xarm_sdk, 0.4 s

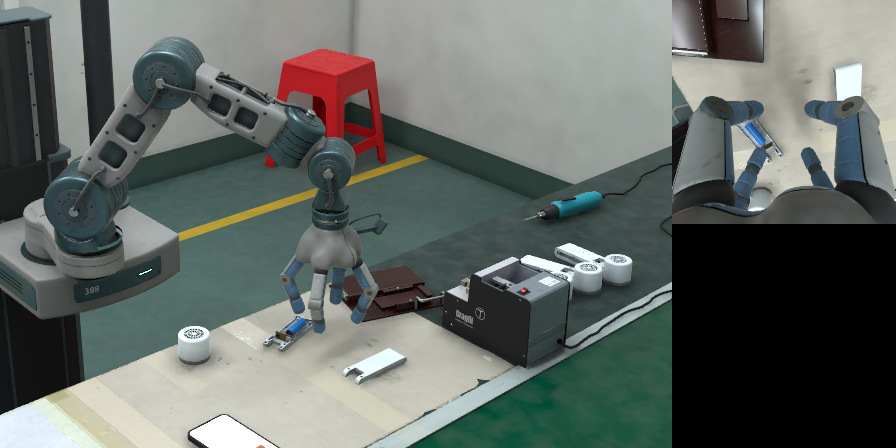R 529 224 65, 0 0 -100, 53 -85 0, 79, tips 0 -49 157, 49 0 157, 0 49 157, -49 0 157. Camera 1705 -871 964, -66 62 -42, 68 74 3
arm.set_servo_cartesian([529.1, 223.5, 64.7, 180.0, -0.1, 31.9])
arm.set_gripper_position(420)
arm.move_thumb(0.0, -49.0, 157.5)
arm.move_index(49.3, 0.0, 157.4)
arm.move_middle(0.0, 49.3, 157.4)
arm.move_ring(-49.3, 0.0, 157.4)

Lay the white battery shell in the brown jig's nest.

arm.set_servo_cartesian([522.3, 220.8, 67.4, 180.0, -0.1, 35.3])
arm.set_gripper_position(424)
arm.move_thumb(0.0, -49.2, 157.5)
arm.move_index(49.9, 0.0, 157.8)
arm.move_middle(0.0, 50.0, 157.7)
arm.move_ring(-49.9, 0.0, 157.7)
